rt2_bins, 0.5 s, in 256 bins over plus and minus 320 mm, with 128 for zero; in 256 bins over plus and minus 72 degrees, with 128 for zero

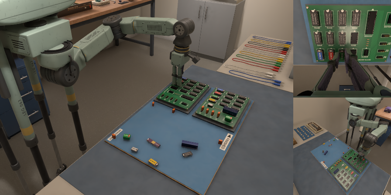R 621 312 53, 0 0 -100, -17 -99 0, 15. Base. Camera 877 -584 585, -35 75 -56, 90 43 1

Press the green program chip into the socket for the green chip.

0 128 128 124 128 128 128 255 128 128 128
